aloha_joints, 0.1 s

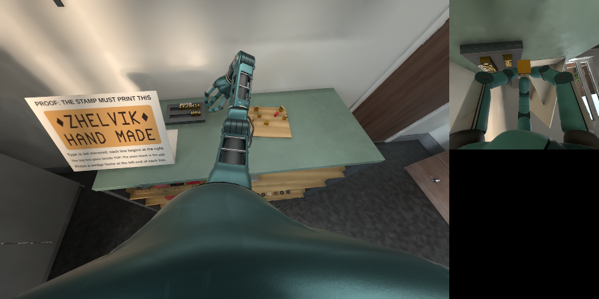R joints 14 59 57 27 -98 -148, 632 10 97, -22 69 -69, -83 24 51, 12, tips 0 -19 152, 17 10 152, -4 2 146. Torso joints 501. Base. Camera 97 -7 599, 50 -5 -86, -11 -99 0
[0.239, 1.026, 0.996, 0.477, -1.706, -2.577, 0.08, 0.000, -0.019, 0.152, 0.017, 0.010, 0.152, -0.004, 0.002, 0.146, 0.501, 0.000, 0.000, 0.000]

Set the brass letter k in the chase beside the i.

[0.127, 1.059, 0.930, 0.413, -1.601, -2.474, 0.00, 0.000, -0.008, 0.148, 0.004, 0.002, 0.145, -0.004, 0.002, 0.146, 0.501, 0.000, 0.000, 0.000]
